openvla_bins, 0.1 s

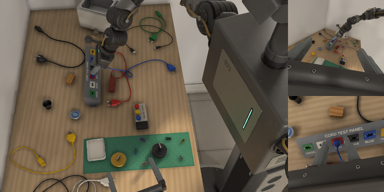R -218 -122 1508, -51 52 68, -8 -82 57, 38. L -35 202 954, -35 -72 59, 94 -30 19, 110. Camera 1263, 0 -58 -82

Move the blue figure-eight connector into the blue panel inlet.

128 131 133 128 128 128 88 128 128 128 128 128 128 255
